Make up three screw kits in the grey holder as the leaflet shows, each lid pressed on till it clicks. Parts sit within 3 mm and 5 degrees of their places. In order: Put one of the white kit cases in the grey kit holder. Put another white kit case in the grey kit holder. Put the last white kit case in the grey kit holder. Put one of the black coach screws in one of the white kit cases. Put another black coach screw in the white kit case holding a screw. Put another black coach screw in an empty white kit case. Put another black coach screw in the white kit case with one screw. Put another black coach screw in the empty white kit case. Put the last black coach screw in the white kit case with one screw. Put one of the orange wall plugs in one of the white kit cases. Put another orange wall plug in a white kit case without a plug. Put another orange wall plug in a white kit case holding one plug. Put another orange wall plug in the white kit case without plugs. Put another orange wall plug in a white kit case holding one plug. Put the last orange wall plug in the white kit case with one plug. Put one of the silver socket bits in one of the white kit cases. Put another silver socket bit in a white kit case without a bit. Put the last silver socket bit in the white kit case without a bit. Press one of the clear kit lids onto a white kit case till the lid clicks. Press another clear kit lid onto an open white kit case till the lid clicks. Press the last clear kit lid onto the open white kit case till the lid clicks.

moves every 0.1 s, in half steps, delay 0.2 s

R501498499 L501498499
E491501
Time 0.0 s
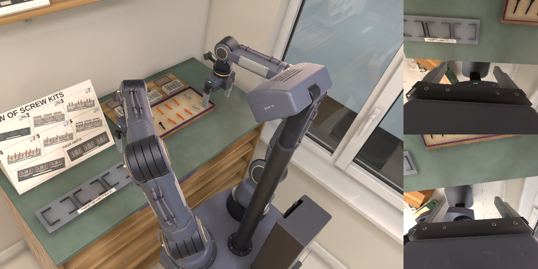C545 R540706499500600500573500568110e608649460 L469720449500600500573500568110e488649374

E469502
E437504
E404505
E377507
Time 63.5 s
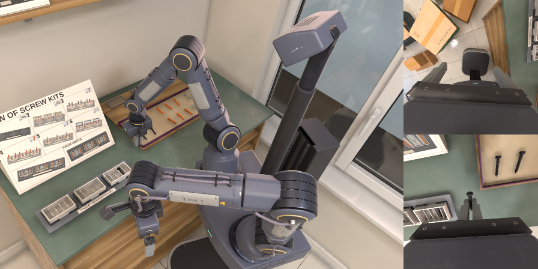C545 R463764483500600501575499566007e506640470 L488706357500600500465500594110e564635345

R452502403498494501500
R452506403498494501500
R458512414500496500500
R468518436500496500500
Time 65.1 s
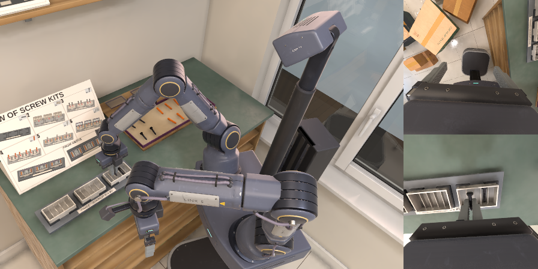C545 R447769452500600500571500571007e495648451 L488706357500600500465500594110e564635345

R498516501498498501500
R500520500
R503522500500500500500
R503520500500500500508
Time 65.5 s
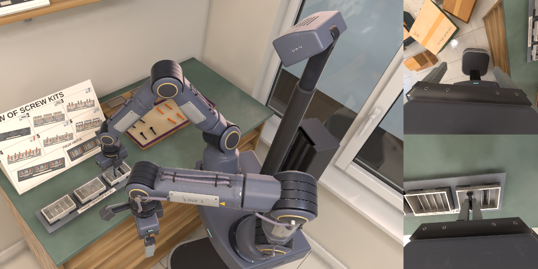C545 R447772452500600500570500571007e494649451 L488706357500600500465500594110e564635345

R503516500
hold
hold
hold
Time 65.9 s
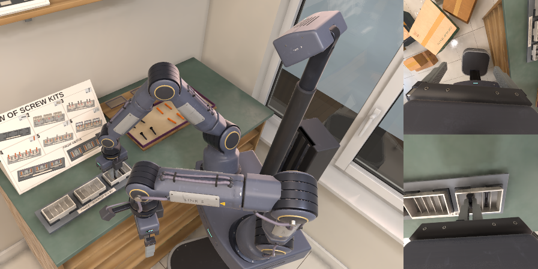C545 R447775452499600500570501571007e492651451 L488706357500600500465500594110e564635345

hold
hold
hold
R503482500
R504468505
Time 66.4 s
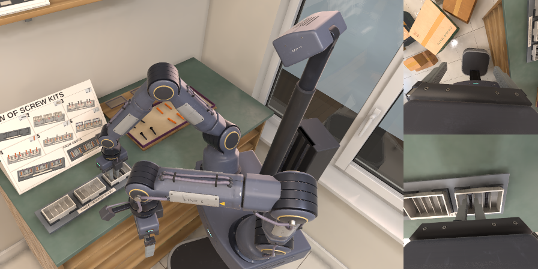C545 R447775452500600500570500571015e491652451 L488706357500600500465500594110e564635345

R510460520500502500500
R520462538
R532468564500504500500
R544480588500508500500
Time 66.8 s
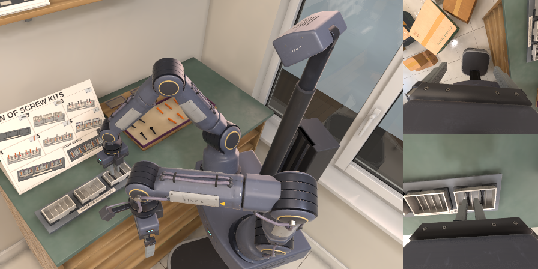C545 R448769455500600500571500571015e495648453 L488706357500600500465500594110e564635345

R547490598500508500500
R548494600502508499500
R550496603502508499500
R549498599500506500500
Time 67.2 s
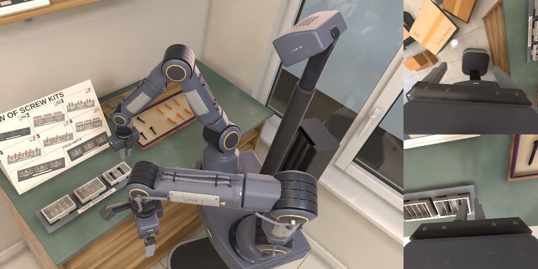C545 R457765473500600500574500567015e501643464 L488706357500600500465500594110e564635345

R551500600500506500500
R549500599502508499500
R549500601502508499500
R548504600500508500500
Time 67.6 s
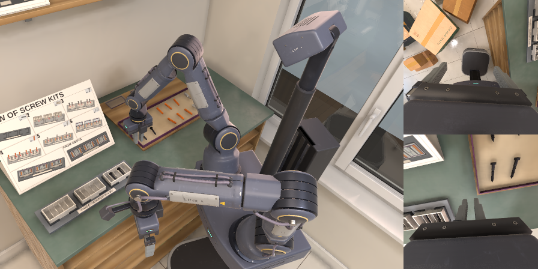C545 R467765495500600499578500563015e506641476 L488706357500600500465500594110e564635345

R546510594500508500500
R543518583
R530522558503504500500
R519524534
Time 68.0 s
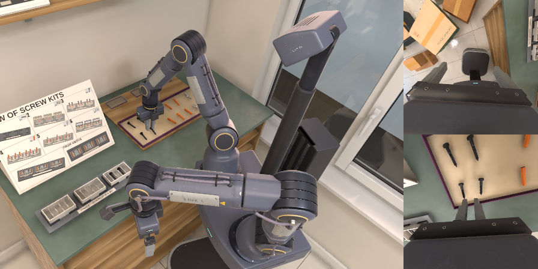C545 R478768518500600499581500559015e508643488 L488706357500600500465500594110e564635345

R507514512
R502504503500500500500
R502498499
hold
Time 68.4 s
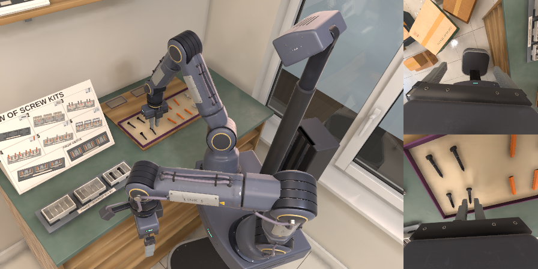C545 R480771523500600500582500557015e505646491 L488706357500600500465500594110e564635345

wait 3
R502498496
hold
R502498499
hold
hold
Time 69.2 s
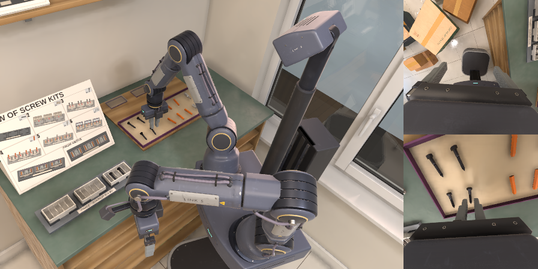C545 R480771523500600500582500557015e505645491 L488706357500600500465500594110e564635345

R502510499
R500520500
R501526502
R500526500
R502526499
